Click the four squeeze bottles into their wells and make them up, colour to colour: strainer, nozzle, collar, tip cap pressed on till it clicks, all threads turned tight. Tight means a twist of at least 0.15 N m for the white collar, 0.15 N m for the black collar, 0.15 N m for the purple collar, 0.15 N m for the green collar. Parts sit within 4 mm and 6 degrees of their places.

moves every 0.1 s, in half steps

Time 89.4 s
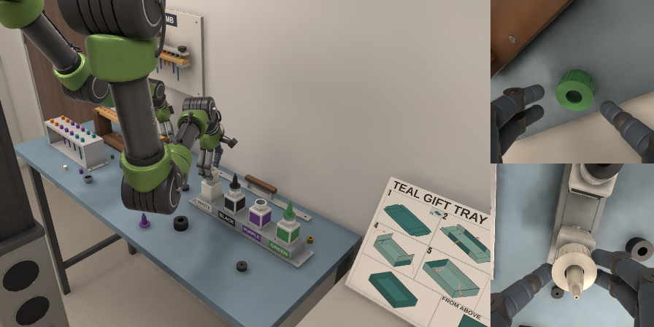C530 R480665523499600499460498408036t500474645i512527647m488526647e458615422 L435687615527595485492517598057t500538646i512464647m488464647e392600530

R501504499500556500500
R503502497500582500500
R503502497500610500500
R503502497500630500500
R503502497500642500500
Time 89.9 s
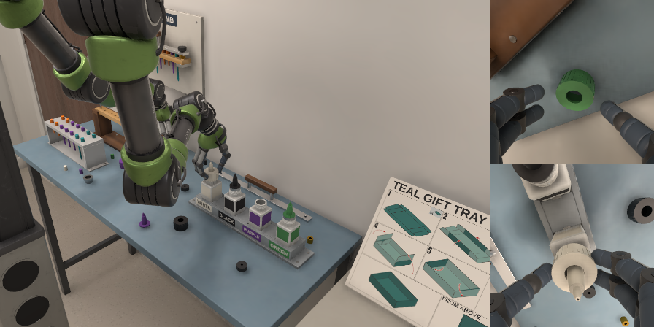C530 R481665522497600500413497451036t500474645i512527647m488526647e457614427 L435687615527595485492517598057t500538646i512464647m488464647e392600530

R503502494500648497500
R503502494500648497500t500505499i500495498
R500502494500644497500
R500502494499618499500
R499502496499586499500
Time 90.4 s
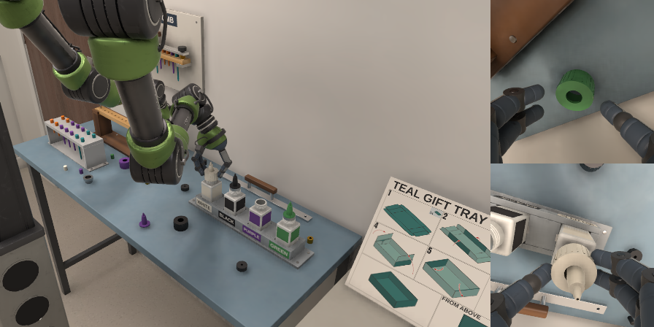C530 R481665522499600502409498540036t500474645i512527646m488526647e457610440 L435687615527595485492517598057t500538646i512464647m488464647e392600530

R500502497499548499500
hold
R500502497499508501500
hold
hold
